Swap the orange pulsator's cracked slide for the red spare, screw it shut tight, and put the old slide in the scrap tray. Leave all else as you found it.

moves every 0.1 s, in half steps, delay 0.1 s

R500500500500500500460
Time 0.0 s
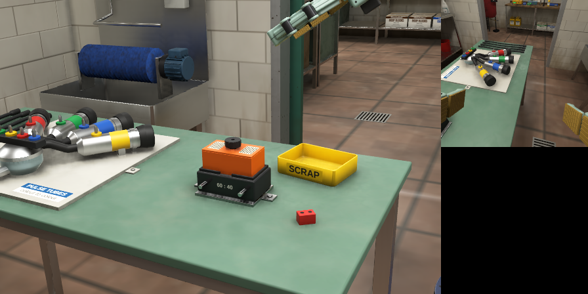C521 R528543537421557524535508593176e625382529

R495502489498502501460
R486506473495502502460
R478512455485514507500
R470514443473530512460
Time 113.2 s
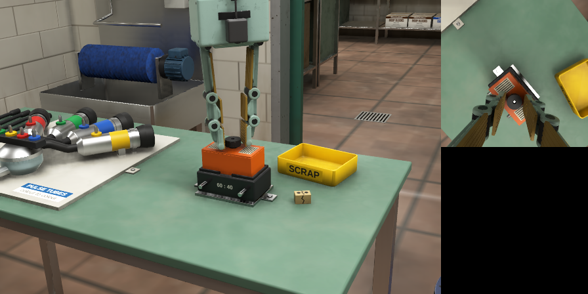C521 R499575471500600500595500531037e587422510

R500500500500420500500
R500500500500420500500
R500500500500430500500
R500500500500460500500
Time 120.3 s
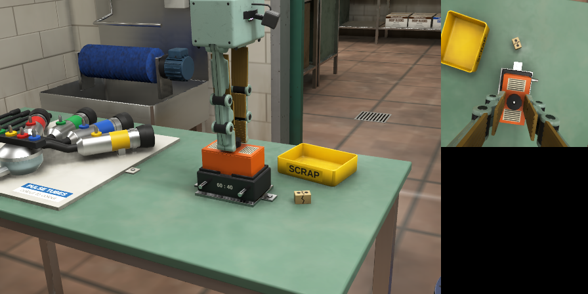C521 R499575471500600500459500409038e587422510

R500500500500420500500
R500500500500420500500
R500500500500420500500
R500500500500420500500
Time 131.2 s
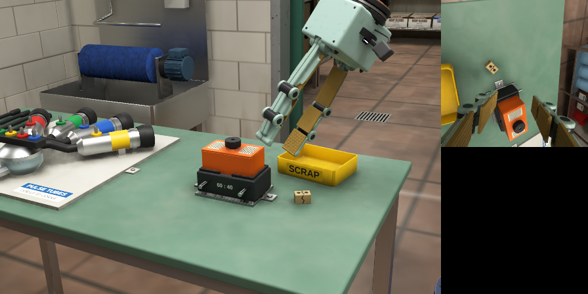C521 R522575462443581490446453430070e614401499

R520514491549456526500
R523518492551458526500
R523522492552460523500
R526528489548464518500
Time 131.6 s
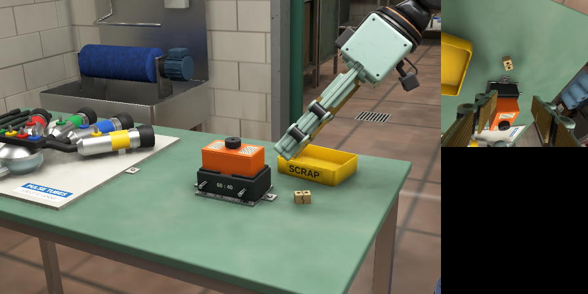C521 R525578461432573496477473407070e615405490

R522530490537472514500
R515528493524484509500
R508522494512494503500
hold
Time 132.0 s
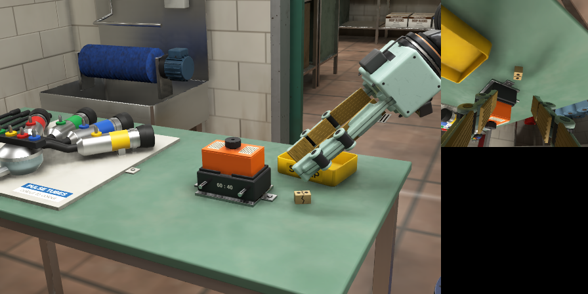C521 R530584459425566499500499400070e615413479

hold
hold
R503516501499500498464
R504532500
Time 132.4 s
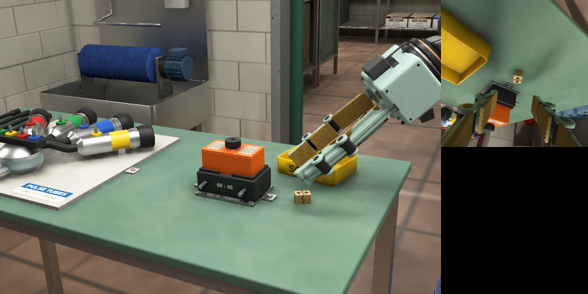C521 R530585458424565500501501400070e615415477

R502542499
R502542499
R502536499
R500526500
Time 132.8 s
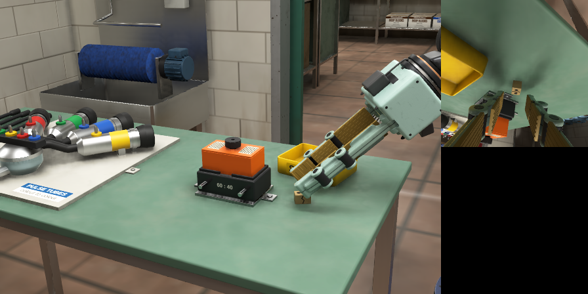C521 R531594458425566500501501400034e610423473

R501514502
hold
hold
R500500500498500501466
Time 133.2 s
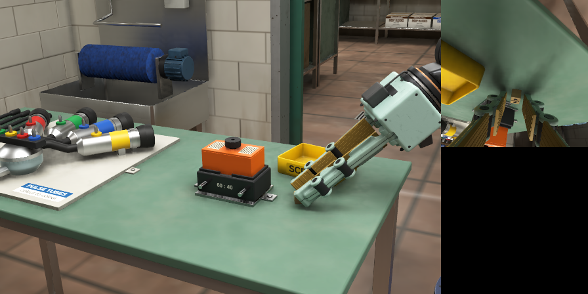C521 R531597459425566500501501400034e609424472

hold
R500500500500500500500
hold
hold
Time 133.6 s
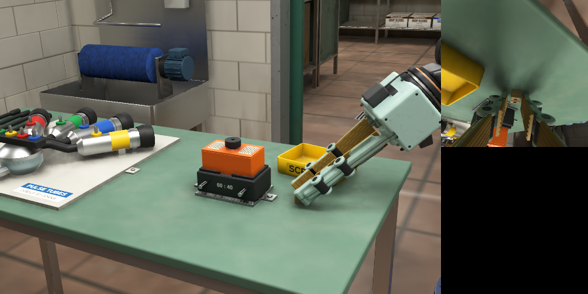C521 R531597459425566499501500400021e609425472

hold
hold
hold
R501484502
R503470507500496500500
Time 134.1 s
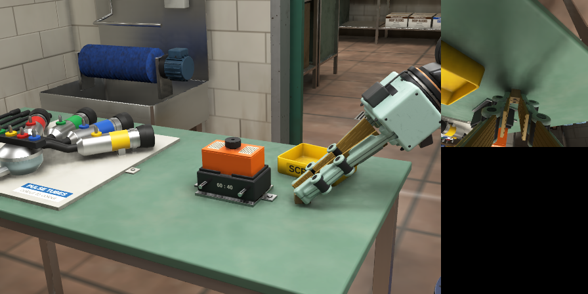C521 R531596459425566500501500400017e609424472

R509462525504482498500
R512464541506468499500
R514470546505458498500
R515478544505456498500
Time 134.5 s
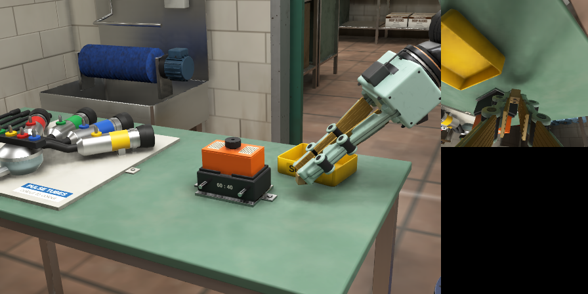C521 R533588464425566490516504401017e610417481

R513484544503456497500
R515486544500456496500
R516486545497454497500
R516488545495456498500
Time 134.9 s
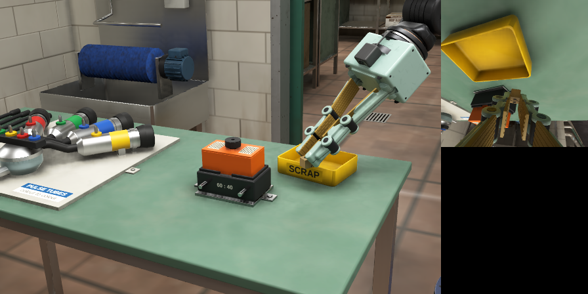C521 R536584474433567470546506411017e602410501

R516492545493456499500
R518492545492458497500
R518496551492464497500
R519502553492470497500
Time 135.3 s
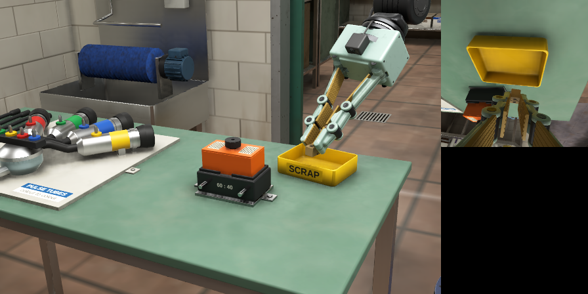C521 R539582483445566450569503428017e593408524

R513514538495480498500
R507520521498490496500
R503514507
R503504503
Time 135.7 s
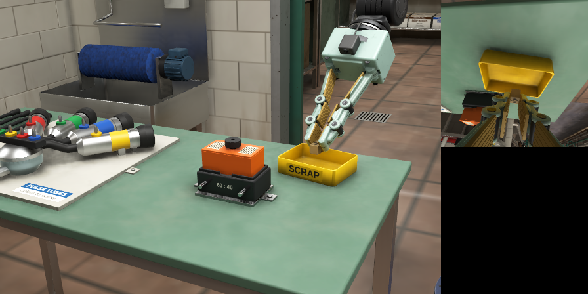C521 R542585490452566442578500437017e586411540

hold
hold
R500520500
R498538501
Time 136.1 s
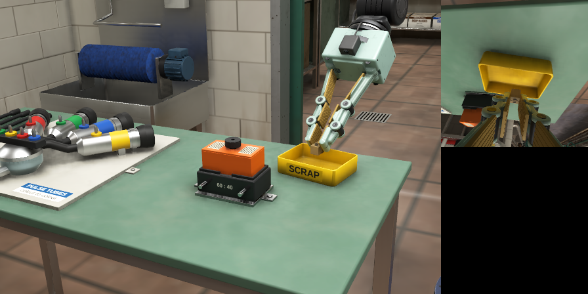C521 R542585490452566442577500437017e587411540

R497546499
R500540500
R500528500
R500516500
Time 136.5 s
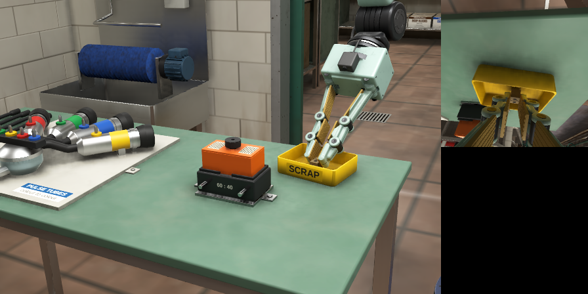C521 R542594490452566442578500437017e580420539

hold
R500502500
hold
hold
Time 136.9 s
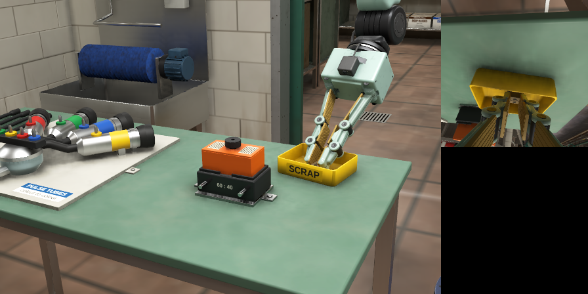C521 R542596490452566442577500437017e578422538

R500500500500500500510
hold
hold
hold
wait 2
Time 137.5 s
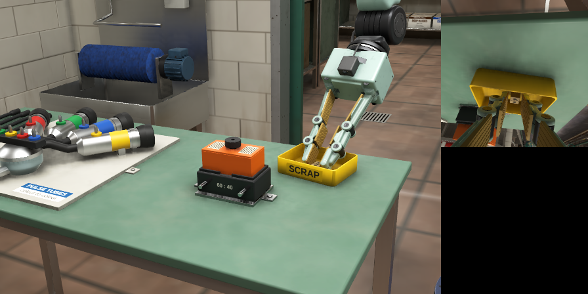C521 R542596490452566442577500437027e578422538

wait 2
R500484500
R500466500
R501448502
R500438500500500500533
R503420501
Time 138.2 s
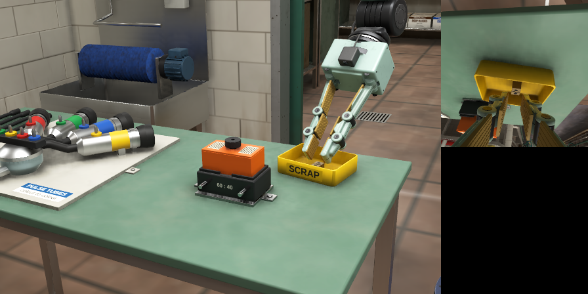C521 R542589490452566442577500437027e583415539

R505408502
R508402503
R505402502
R505410502
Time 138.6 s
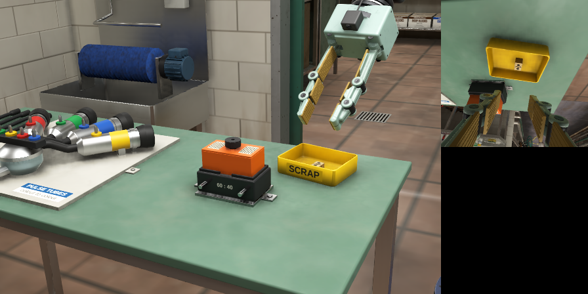C521 R543568491452566442577500436060e605393544

R505422502
R504446500
R503468501
R500486500
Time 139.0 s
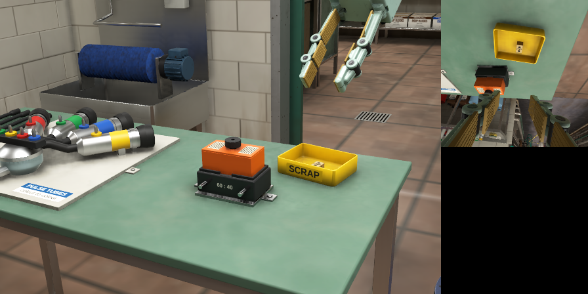C521 R544553491452566442577501437060e618383546

R500496500
hold
hold
hold
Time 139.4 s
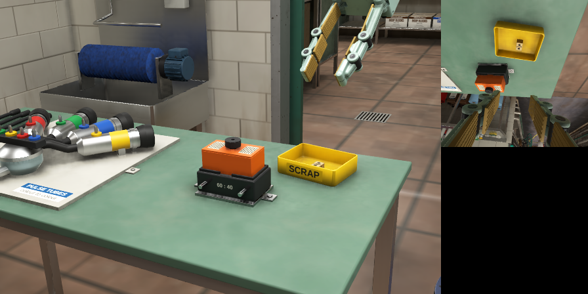C521 R544552491452566442577500437060e618383546

hold
hold
hold
hold
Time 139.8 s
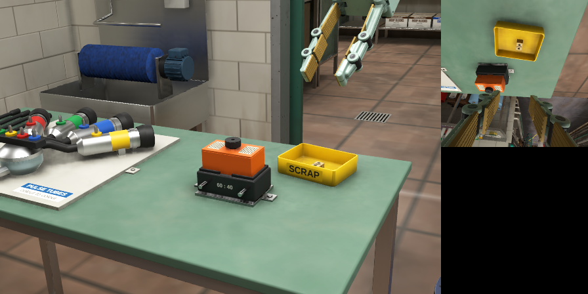C521 R544552491452566442577500437060e618383546

hold
hold
hold
hold
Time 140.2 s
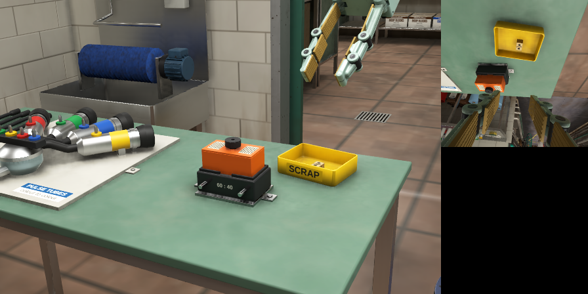C521 R544552491452566442577500437060e618383546

done
